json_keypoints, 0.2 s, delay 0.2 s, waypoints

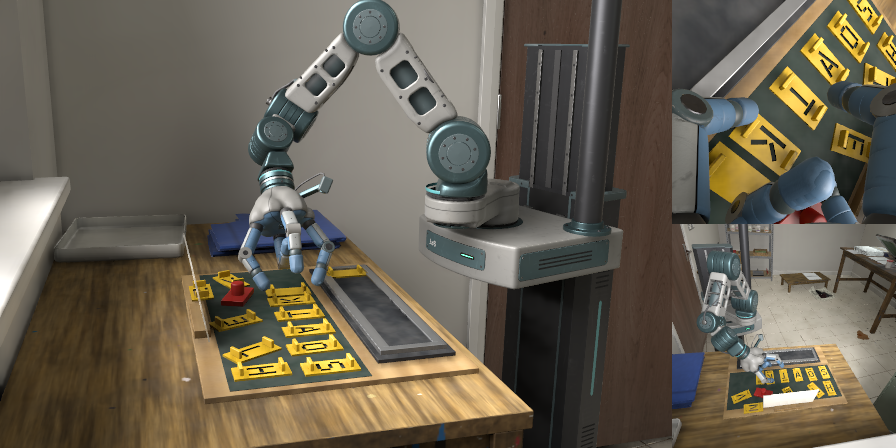R 544 94 50, 15 61 -78, 97 -25 -1, 67, tips 0 -43 157, 62 0 158, 0 43 158, 24 0 98. Camera 1049 1141 425, -48 -85 -24, -87 49 1
{"arm": {"points": [525.8, 20.7, 143.0, 501.8, 104.8, 50.0, 586.5, 83.0, 49.4], "thumb": [0.0, -43.0, 157.3], "index": [61.9, 0.0, 157.7], "middle": [0.0, 43.5, 157.7], "ring": [23.5, 0.0, 98.1]}}

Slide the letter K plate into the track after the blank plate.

{"arm": {"points": [524.7, 20.9, 138.4, 501.3, 104.7, 44.8, 586.5, 82.8, 45.3], "thumb": [0.0, -42.9, 157.3], "index": [62.1, 0.0, 157.8], "middle": [0.0, 43.4, 157.7], "ring": [23.5, 0.0, 98.9]}}
